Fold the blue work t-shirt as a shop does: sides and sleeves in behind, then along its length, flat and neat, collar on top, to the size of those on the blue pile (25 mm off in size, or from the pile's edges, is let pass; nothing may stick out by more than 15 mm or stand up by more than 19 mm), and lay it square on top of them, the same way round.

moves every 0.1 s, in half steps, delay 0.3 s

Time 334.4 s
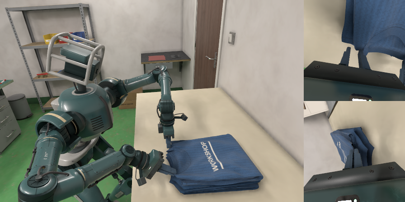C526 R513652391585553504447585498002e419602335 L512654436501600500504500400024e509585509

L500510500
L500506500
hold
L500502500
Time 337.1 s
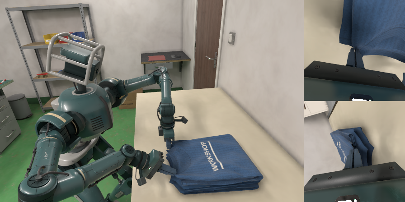C526 R513652391585553504447585498002e419602335 L512657435500600500504500400002e509586508

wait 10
L500490500
L500480500
L499476502
L500480504
R501500503 L500484504
R500500504 L499490506
R499500506 L501494509
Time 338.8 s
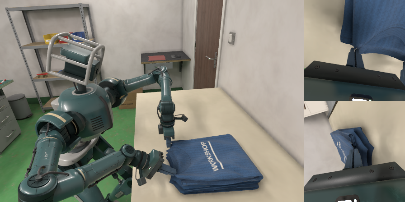C526 R513652391585553504447585498002e419602335 L512654435500600500504500400002e509585508

R499500508 L501498509
R501500509 L501498509
R501500507 L501498509
R499500506 L500496511
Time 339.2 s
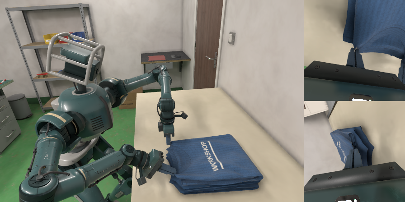C526 R513652392585553504447585498002e419602335 L512652437500600500504500400002e509584510

R499500506 L500498511
R499500506 L501498509
R501500507 L501498509
R499500506 L501498509
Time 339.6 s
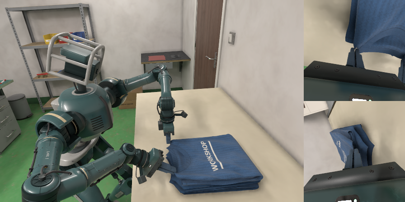C526 R513652394585553504447585498002e421603335 L512651439500600500504500400002e509584512

R499500506 L501500509
L499504506
R501500503 L498508504
L497512501
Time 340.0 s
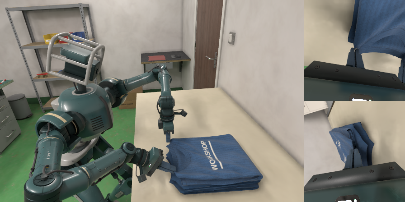C526 R513652395585553504447585498002e422603336 L512651441500600500504500400002e509583514

L497512501
L498512499
L498512499
hold
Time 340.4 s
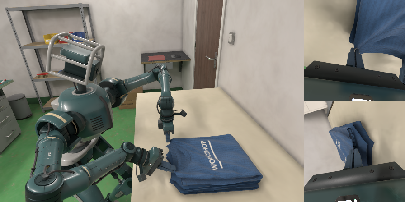C526 R513652396585553504447585498002e422603336 L512652441500600500504500400002e509584515

hold
L500500500
hold
hold
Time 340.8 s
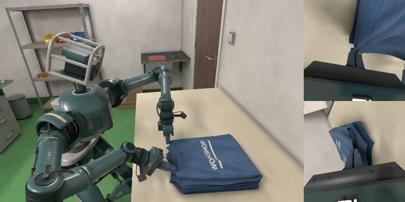C526 R513652396585553504447585498002e422603336 L512655441500600500504500400002e509585514

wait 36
R500498500 L500500500500500500510
L500500500500500500513
R500496500
R500496500 L500500500500500500509
R500494500
R500492500 L499500502500500500503
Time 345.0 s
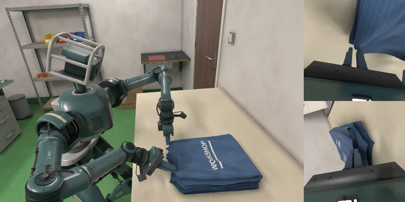C526 R513651396585553504447585498002e422603336 L512655441500600500504500400015e509585514

R501490498499500502500e501484503 L495494502e497490501
R501488498 L488488502500500500503e496486500
R502484496500500504500 L485486500
R500486496 L485488500500500500507
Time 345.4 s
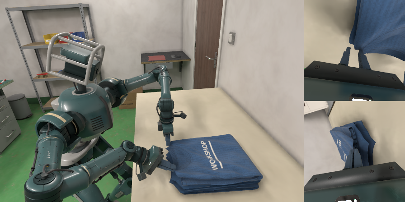C526 R513650396585553504447585498002e422602336 L512655442500600500504500400025e509585514

R501488494 L486486498
R500494496499500502500 L484486497500500500508
R501496494 L484488497
R501498494 L484488497500500500507
